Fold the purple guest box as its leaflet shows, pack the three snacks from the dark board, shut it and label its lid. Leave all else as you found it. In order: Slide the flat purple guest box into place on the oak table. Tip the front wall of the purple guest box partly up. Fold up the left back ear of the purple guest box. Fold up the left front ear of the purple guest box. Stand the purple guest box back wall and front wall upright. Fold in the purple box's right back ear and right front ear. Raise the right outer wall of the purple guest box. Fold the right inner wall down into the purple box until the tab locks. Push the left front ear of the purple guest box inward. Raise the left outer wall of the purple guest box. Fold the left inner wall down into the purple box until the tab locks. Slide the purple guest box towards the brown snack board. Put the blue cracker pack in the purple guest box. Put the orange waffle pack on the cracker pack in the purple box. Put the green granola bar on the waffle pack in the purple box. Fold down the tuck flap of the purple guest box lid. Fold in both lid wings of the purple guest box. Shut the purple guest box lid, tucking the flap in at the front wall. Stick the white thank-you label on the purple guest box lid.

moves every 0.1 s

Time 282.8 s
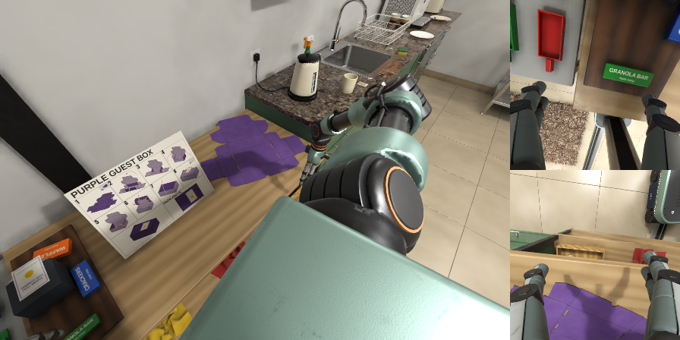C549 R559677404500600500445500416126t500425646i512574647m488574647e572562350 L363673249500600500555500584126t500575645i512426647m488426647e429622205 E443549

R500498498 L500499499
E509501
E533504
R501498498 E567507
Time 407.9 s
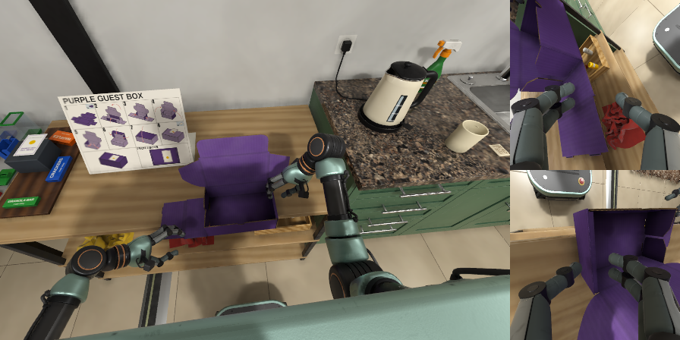C554 R517655340455589495411455490036t500473645i512527647m488526647e553627268 L435676306564565542473570434056t500537645i512464647m488464647e401617205 E493554

R488484498505500509500t500486500i500513500m500513500 L488506487515508510500
R485481496506500511500t500479500i500521500m500521500 L486508485519510513500
R484480496505500512500t500474500i500526500m500525500 L486510486519509515500
R482478497504499514500t500472500i500527500m500527500 L487512489520507517500
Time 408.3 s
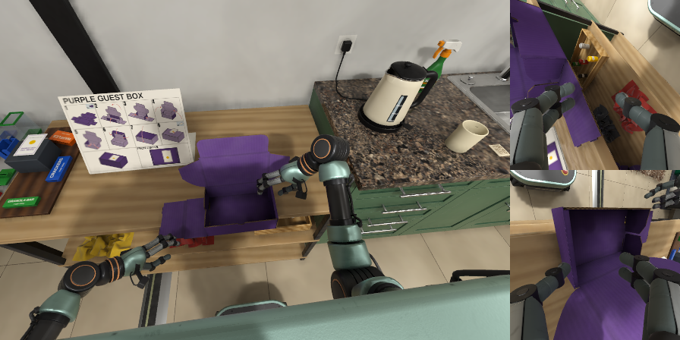C554 R511647340442582501419443486075t500453646i512546647m488545647e554628266 L430679301558564550452576457056t500537645i512464647m488464647e398611199 E493554

R480477497504498515500t500473499i500527499m500528499 L489513492519506518500
R478479496503498515500t500476497i500524496m500524496 L490513494518505520500
R477481496502498515500t500475490i500527489m500527489 L490513495518504521500
R476485495502497514500t500476485i500529484m500528484 L491512496516504521500
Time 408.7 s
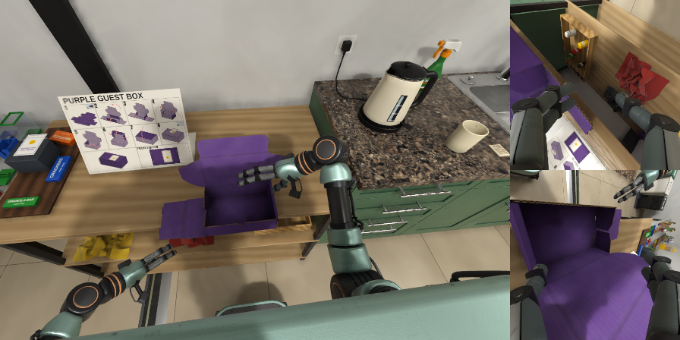C554 R501638338426567502434427481126t500421643i512577644m488577644e553628264 L424685299543563564428567482056t500537645i512464647m488464647e402610192 E493554

R475489495501497513500t500477483i500525485m500525485 L493511499514503522500
R476494496500498511500t500484487 L493509501513502522500
R478498497499498510500t500492493m500507495 L493508502512501521500
R480500497499498508500 L494507503510501521500
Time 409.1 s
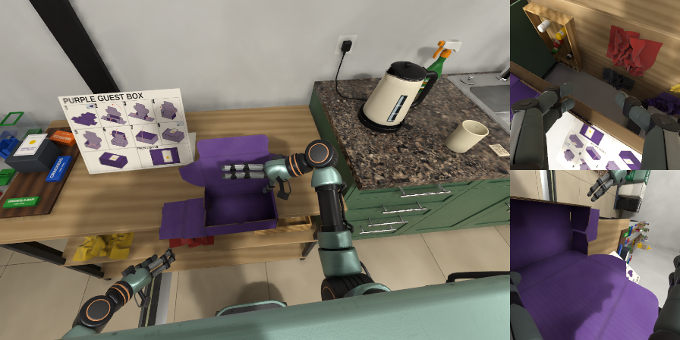C554 R490635337415553500448417479126t500398626i512602629m488602629e547628262 L420690300526561575410543496056t500537645i512464647m488464647e410612189 E493554

R482504496499498507500 L494507504509501522500
R489521497499498508500 L493505506509501521500
R496537498499499508500 L494504505507501519500
R501539499499499506500 L497502503504501512500
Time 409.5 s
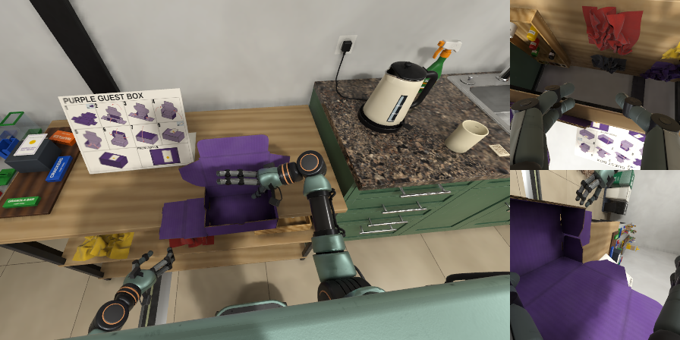C554 R484643336410543496459411479126t500398626i512602629m488602629e546628260 L417693303509556582401513502056t500537645i512464647m488464647e419616189 E493554

R501534499
R501529499500500501500
R500524498
R500518499
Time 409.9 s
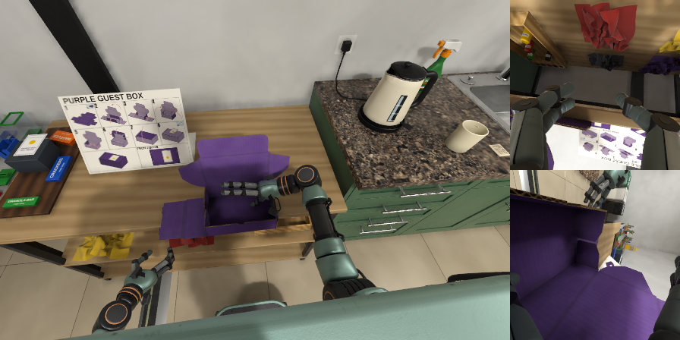C554 R484655336409540495462410479126t500398626i512602629m488602629e548629260 L416693303507555583400509502056t500537645i512464647m488464647e419616189 E493554

R501514499
R501511499
Rt500496497
R498508499t500493495
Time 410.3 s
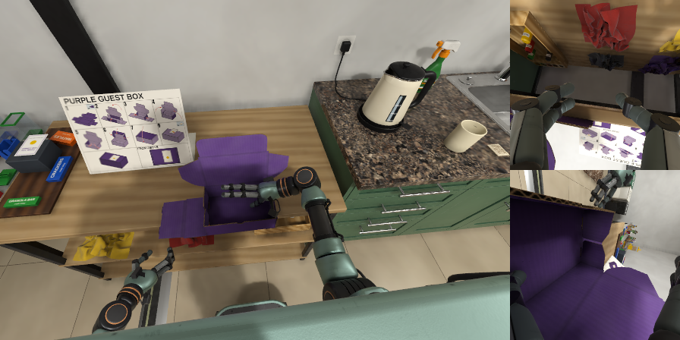C554 R484659337409542497459411478126t500404630i512602629m488602629e548629261 L416693303507555583400510502056t500537645i512464647m488464647e419616190 E493554

Rt500491493
Rt500490492
Rt500489491
Rt500488490 L500500502
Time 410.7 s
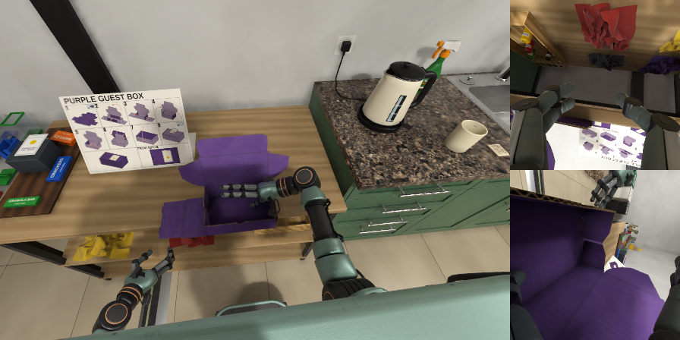C554 R484659337410543497459412478126t500403629i512602629m488602629e548629261 L416693303507555583400510502056t500537645i512464647m488464647e419616190 E493554

Rt500488489 L500500503
Rt500487489
Rt500487488
Rt500486487 L500500501
Rt500485487
Rt500485486 L499500506
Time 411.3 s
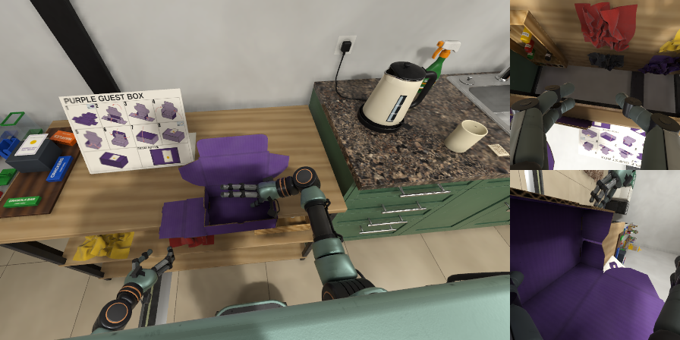C554 R484659337410543497459411478126t500402628i512602629m488602629e548629261 L416693304507555583400510502056t500537645i512464647m488464647e419616190 E493554

Rt500485486 L498499519
Rt500485485 L498496527
Rt500485485 L497490526498501499500
L496482518496502498500
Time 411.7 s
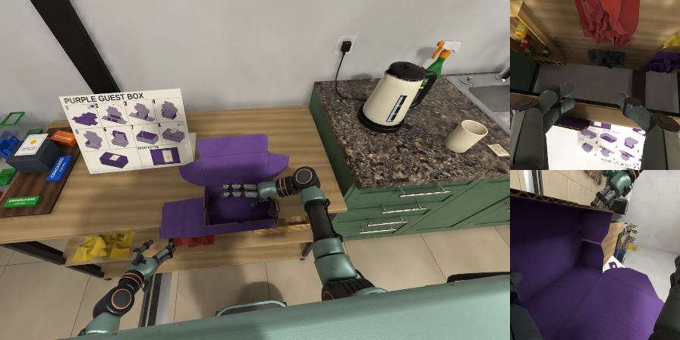C554 R484658337409542497459411478126t500401627i512602629m488602629e548629261 L416691312508555583401510503056t500537645i512464647m488464647e418619196 E493554

L495473511495503497500
Rt500484484 L496468507493504495500
L498468509491508492500
L501469512489511488500
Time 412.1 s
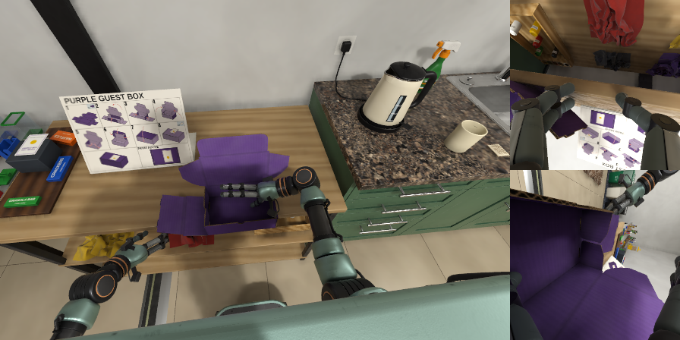C554 R483658337409542497460411478126t500400627i512602629m488602629e548629261 L414678316519563575402518509056t500537645i512464647m488464647e404614198 E493554

Rt500484484 L506471514489512485500
L512472515488512485500
L518472516485511485500
L521474516482508486500
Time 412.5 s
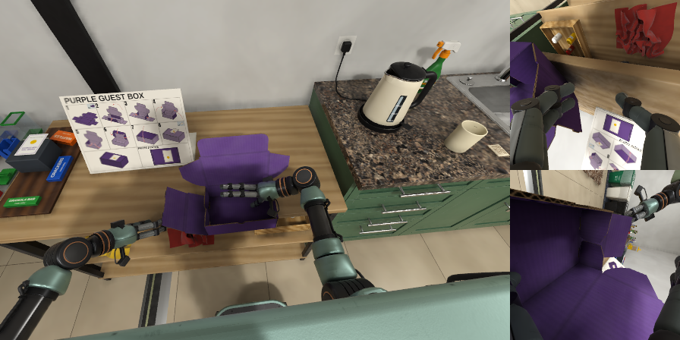C554 R484658337409542497459411478126t500399626i512602629m488602629e548629261 L418668321542568560410539519056t500537645i512464647m488464647e392611210 E493554

Rt500484484 L522476517478506487500
Rt500484483 L524480517476505488500
L527483517475504487500
Rt500484483 L530485516476503490500
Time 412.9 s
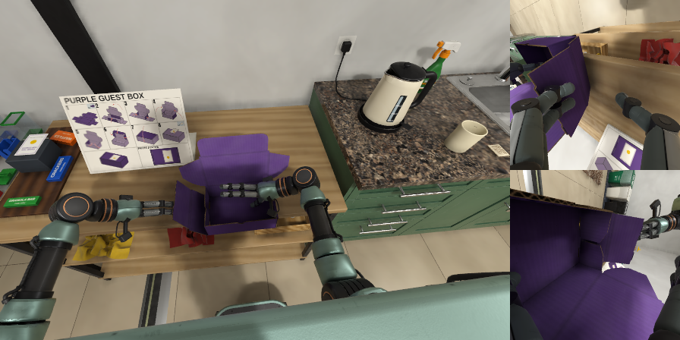C554 R484658337409542497459411478126t500399626i512602629m488602629e548629261 L428658327560572533421561510056t500537645i512464647m488464647e398619232 E493554

L532488515480502497500
L533493513484500504500
Rt500483482 L534498511487499510500
L527501508491500511500m500499500
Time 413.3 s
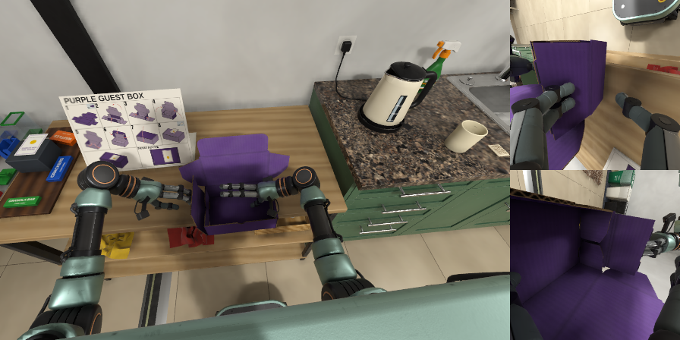C554 R484658337409542497459411479126t500399626i512602629m488602629e548629261 L441654332563577512423563493056t500537645i512464647m488464647e416625250 E493554

Rt500483482 L516501505496500507500
hold
hold
Li500499500
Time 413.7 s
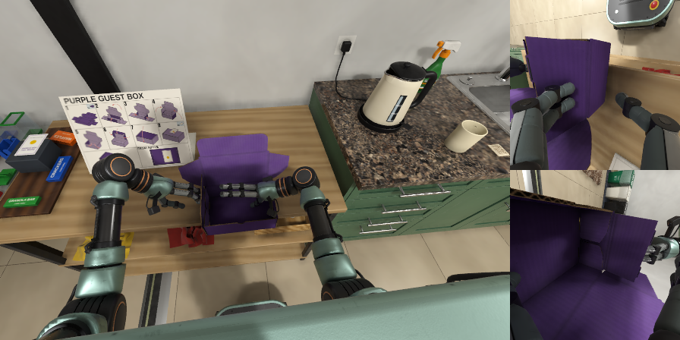C554 R483658337409542497460411479126t500399626i512602629m488602629e548629261 L446654333556583507418556490056t500537645i512465647m488464647e422626253 E493554

Rt500483482
hold
L503500501
Rt500483482
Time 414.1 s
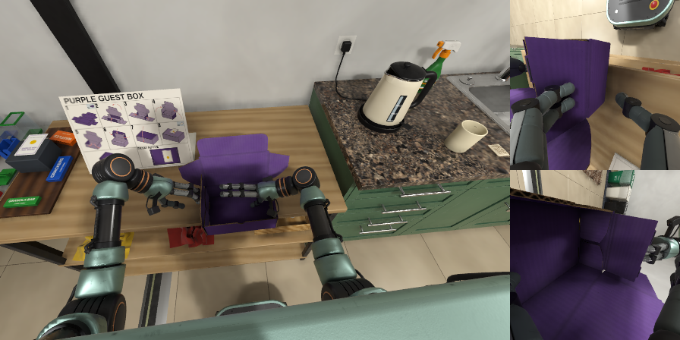C554 R483658337409542497460411479126t500399626i512602629m488602629e548629261 L446654333556583507418556490056t500537645i512464647m488464647e423626253 E493554

L502501501
Rt500483482
hold
Rt500483482 Lt500498500i500502500m500502500
L502502502499500499500t500489500i500511500m500511500
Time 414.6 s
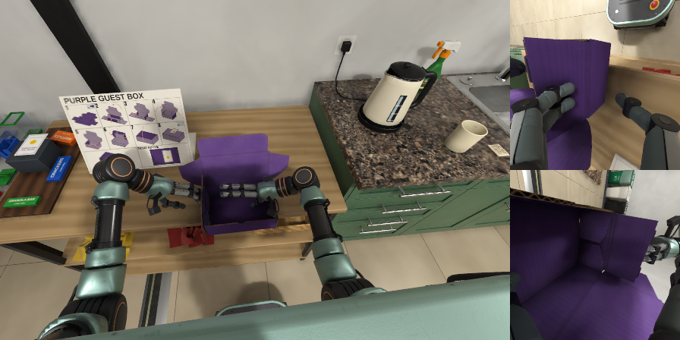C554 R483658337409542497460411479126t500399626i512602629m488602629e548629261 L446654333556583507418556490056t500537645i512464647m488464647e423626253 E493554

Rt500483482 L503504503500500498500t500488500i500512500m500512500
L504504503500500498500t500488500i500512500m500512500
Rt500483482 L504505502500500497500t500498500i500502500m500502500
L505506503501500497500t500490497i500508498m500508498
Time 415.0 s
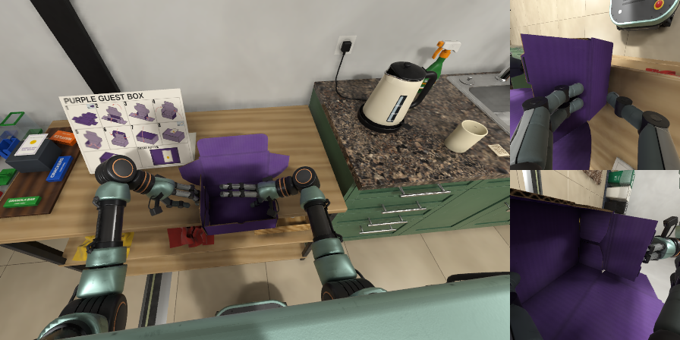C554 R483658337409542497460411479126t500399626i512602629m488602629e548629261 L447656333558581507420559490031t500525645i512476647m488476647e423626253 E493554

Rt500483482 L504506503501500497500t500480493i500516495m500515495
L504505503500500497500t500472488i500523492m500522492
Rt500483482 L503504502m500517494
L505503502500500499500t500513506i500491504m500491504
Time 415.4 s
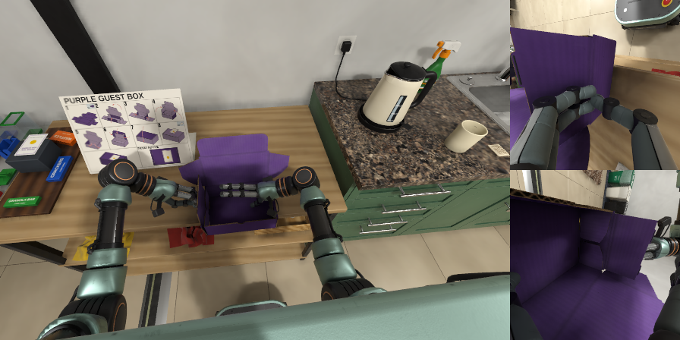C554 R483658337409542497460411479126t500399626i512602629m488602629e548629261 L449658334562578508423563490000t500503637i512493641m488493641e423626253 E493554

Rt500483482 L508502502m500484507
L510502502m500482507
Rt500483482 L510503502m500487504
L510504502
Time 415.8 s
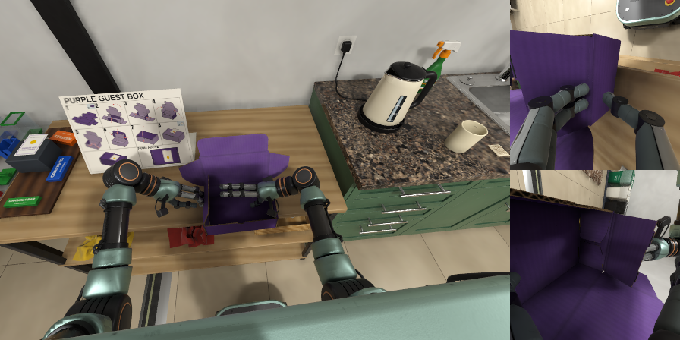C554 R483658337409542497459411479126t500399626i512602629m488602629e548629261 L452659335563578508423563491019t500519645i512484646m488483646e425627253 E493554

Rt500483482 L511505502i500496501m500489503
L512507502499500501500
L513508502499500502500i500495502m500487504
L510507502i500495502
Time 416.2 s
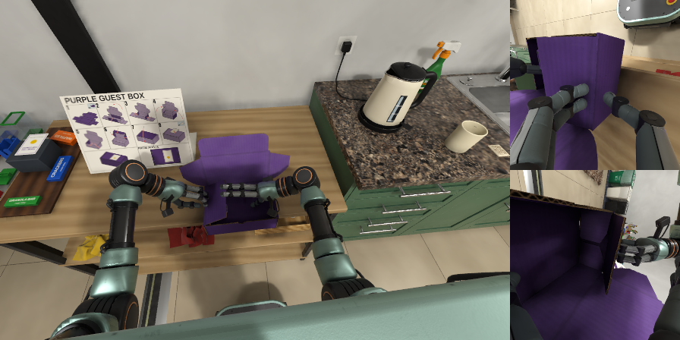C554 R484658337409542497459411478126t500399626i512602629m488602629e548629261 L455660335562578508422562491022t500520645i512484645m488478647e429627253 E493554

Rt500483482 Li500494502m500495501
Li500494502m500506498
Li500496502m500508498
L502502501m500507498
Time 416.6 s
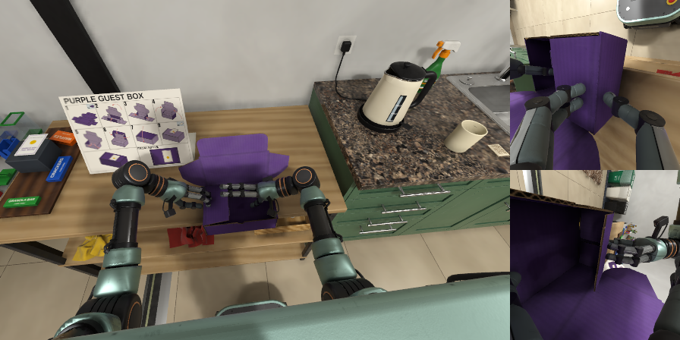C554 R483658337409542497460411478126t500399627i512602629m488602629e548629261 L455661335562578508422562491025t500520645i512479647m488476648e429627253 E493554

Lt500498500i500498501m500505499
Rt500482481 L501503501i500503499m500504499
L499504501t500495499i500506498m500506499
L499505501499500502500i500506498
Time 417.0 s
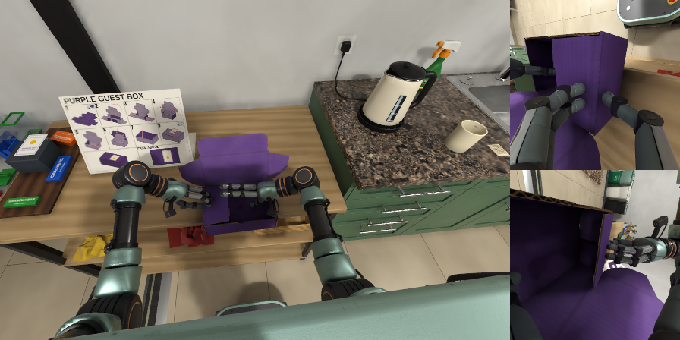C554 R483658337409542497460411478126t500399627i512602629m488602629e548629261 L455661335562578508422562491022t500518645i512479647m488479647e429627253 E493554

Rt500483482 L500506501499500504500
L502507501499500505500
L503508501499500504500
L503508501499500503500
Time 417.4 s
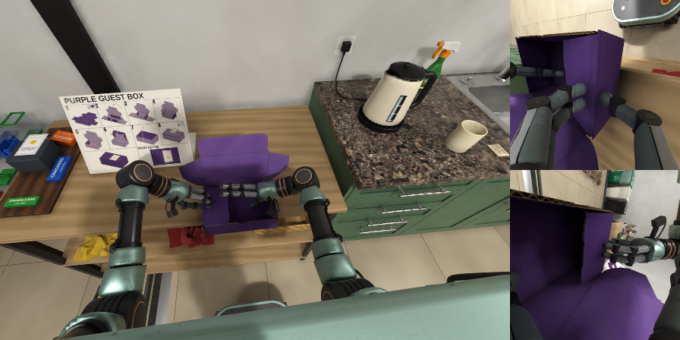C554 R483658337409542497460411478126t500399626i512602629m488602629e548629261 L456663335558581507419558490017t500515644i512481646m488481647e432627254 E493554

L502509501499500503500
L502510501499499504500m500504499
Rt500483482 L503511501
L502510501499500502500
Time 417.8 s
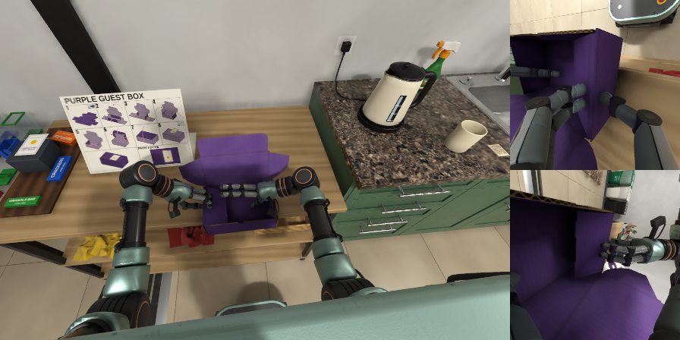C554 R483658337409542497460411478126t500399626i512602629m488602629e548629261 L456664336555583508417556490017t500515644i512481646m488481646e434627254 E493554

L502509501
hold
hold
Rt500483482 L503513501498500504500t500498499i500504499m500505499
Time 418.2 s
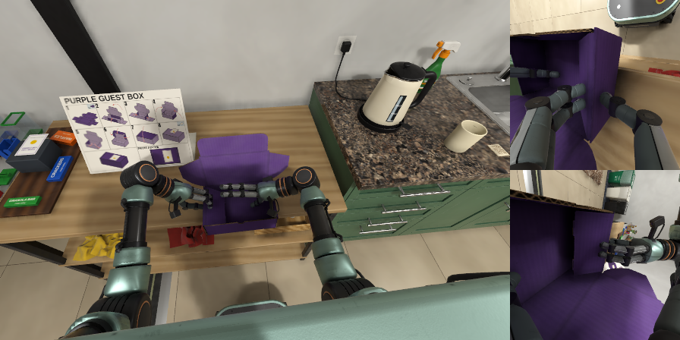C554 R483658337409542497460411478126t500399626i512602629m488602629e548629261 L456665336555583508417555490017t500515644i512481646m488481646e434627254 E493554

L503519501498500507500
L503522501498500508500t500497499i500506499m500507499
L504521500498500508500t500497499i500507498m500508498
L503519500498500508500t500496499i500508498m500508498
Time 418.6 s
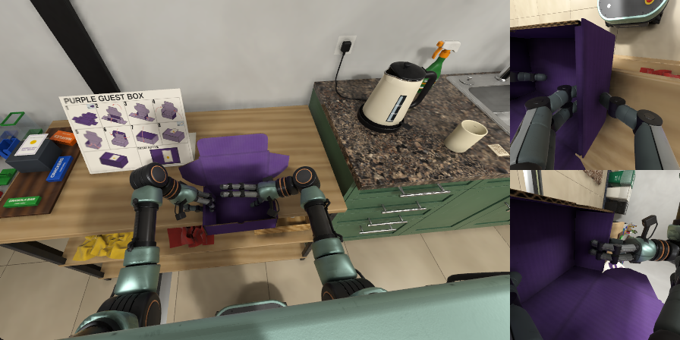C554 R483658337409542497459411478126t500400627i512602629m488602629e548629261 L456671336546589506412546490016t500513642i512480646m488480647e439627254 E493554

Rt500482481 L503519500498499506500t500495499i500509498m500509497
L503518500498500504500
L502514499499500502500t500494499i500512497m500513496
Rt500484482
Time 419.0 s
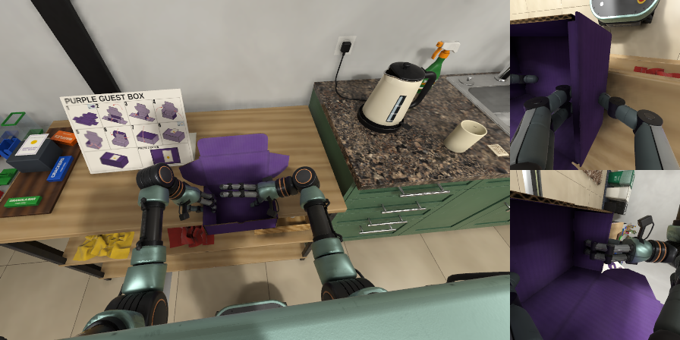C554 R483658337409542497460411478126t500398625i512602629m488602629e548629262 L457673336541591507410542490017t500512641i512478647m488478647e442627255 E493554

hold
L502512500t500493499i500514496m500515496
L501507499498500500500t500492498i500515496
Rt500483482 L500502499498500498500t500491497i500516495m500516495
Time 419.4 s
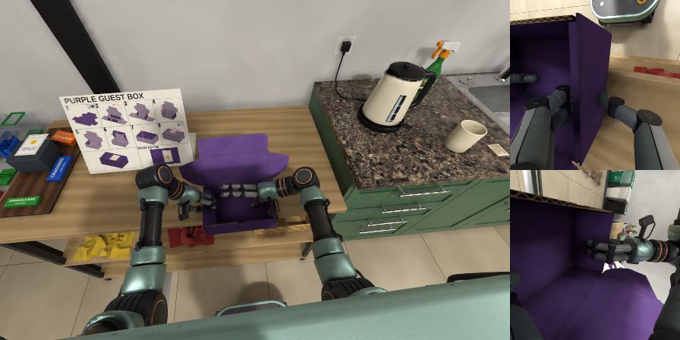C554 R483658337409542497460411478126t500400626i512602629m488602629e548629261 L456673336542591506410542489017t500512642i512478647m488478647e441627255 E493554

L500501499499500495500
Rt500482482 L499500499500500493500t500489496i500517494m500517494
L498499499500500493500
L498498499500500494500t500487495i500517494m500518494
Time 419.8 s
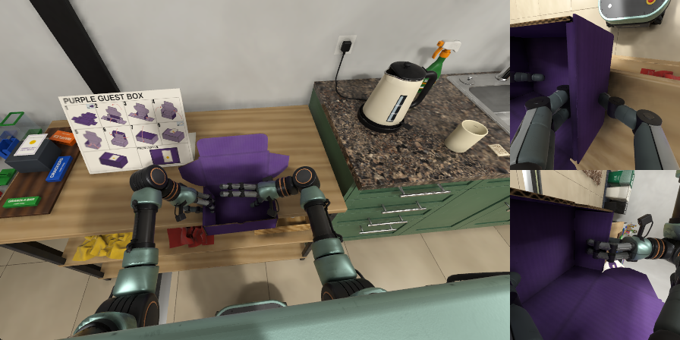C554 R483658337409542497460411479126t500399626i512602629m488602629e548629260 L456672335549587506414550489015t500512642i512479647m488479647e438628253 E493554

Rt500483482
Lt500486494i500517493m500518493
hold
Rt500483482 Lt500483492i500518493m500519493
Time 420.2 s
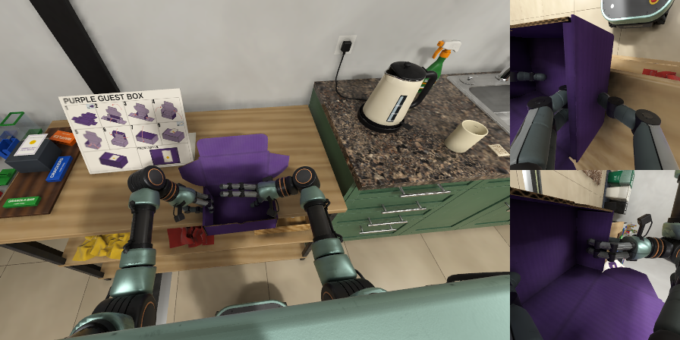C554 R483658337409542497460411479126t500399626i512602629m488602629e548629260 L456672335551586506415551489012t500511642i512482646m488482647e436628253 E493554

hold
Lt500482491i500518493m500519492
Rt500483482
Lt500480490i500518493m500519492
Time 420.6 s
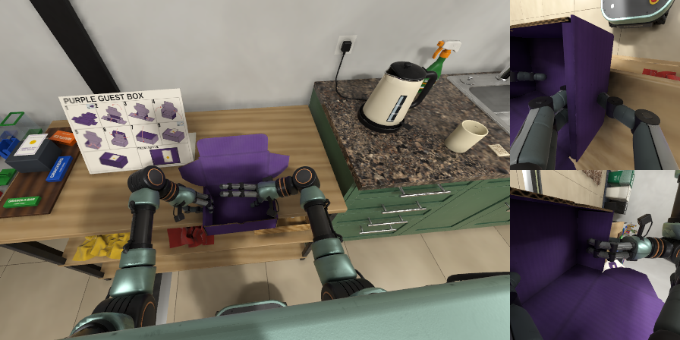C554 R483658337409542497460411479126t500399626i512602629m488602629e548629260 L456672335551586506415551489010t500511642i512483646m488483646e436628253 E493554

Lt500480489i500519492m500520492
Rt500483482
L500497500500500498500
L500495500500500496500
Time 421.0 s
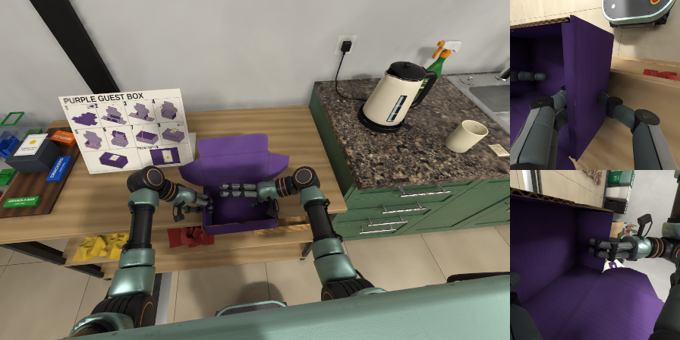C554 R483658337409542497460411479126t500399626i512602629m488602629e548629260 L456672335551586507415552489009t500510642i512484646m488484646e436628253 E493554

Rt500483482 L500494500
L500495500501500498500t500478488i500517493m500518492
hold
Rt500483482
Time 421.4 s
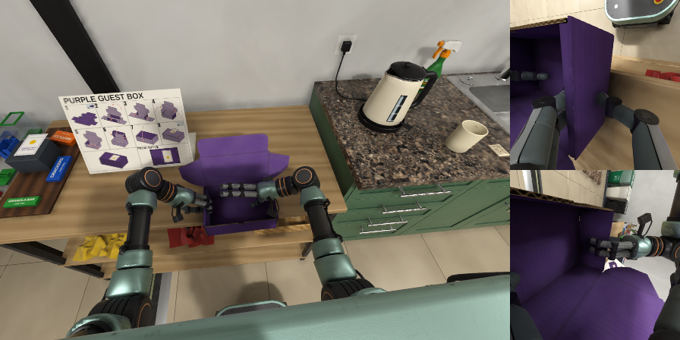C554 R483658337409542497459411479126t500399626i512602629m488602629e548629260 L456672335554584507417554489005t500509642i512487646m488487646e435628252 E493554

L500495501
hold
Rt500483482
L500496501500500503500
L500498501499500508500
Rt500483482 L500499501499500510500t500478487
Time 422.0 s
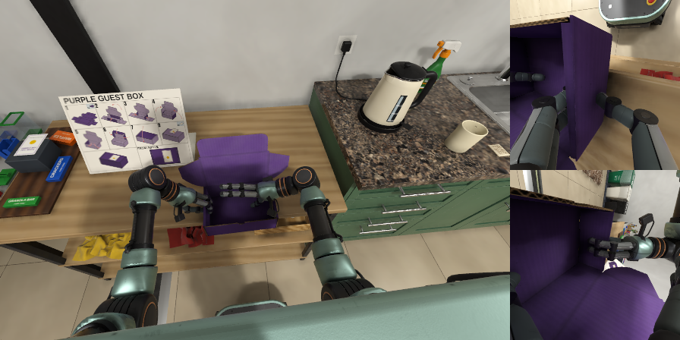C554 R483658337409542497459411479126t500399626i512602629m488602629e548629260 L456672335547588506413547489004t500509642i512487646m488487646e437628253 E493554

L500501501499500511500
Rt500482482 L499505501499500508500
L498509500i500517492m500518492
L497513500
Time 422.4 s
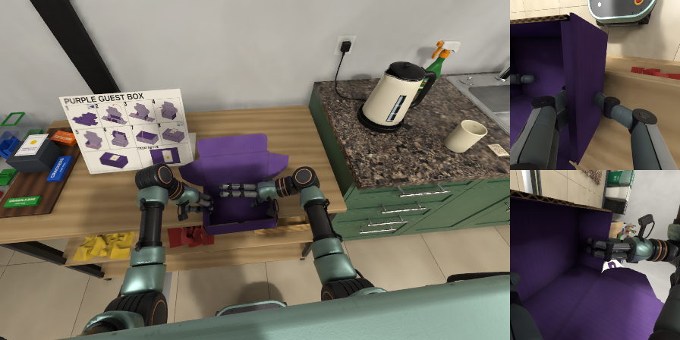C554 R483658337409541497460411478126t500398626i512602629m488602629e547629261 L455673336539592506409540489003t500506641i512486646m488486646e441627254 E493554

L497516500
L498515500t500484491i500521491m500522491
Lt500487494i500523490m500523490
hold
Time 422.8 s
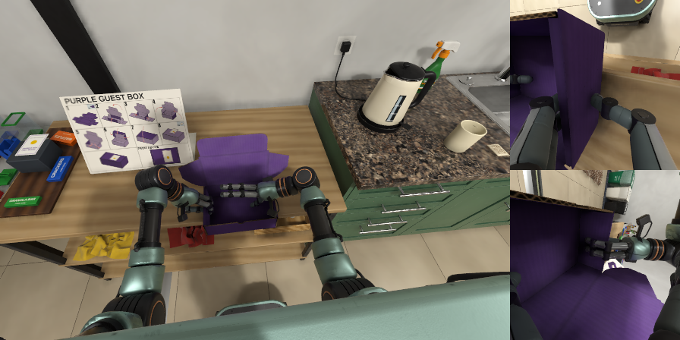C554 R483658337409542497460411478126t500400627i512602629m488602629e547629262 L454674336540592506409540489001t500502638i512484646m488484646e440628255 E493554

hold
hold
R501503500t500494496i500494503m500494503 L500507500
R501494500t500507507i500487508m500487508 L501502500
R502475500t500509508m500488507 L502498500
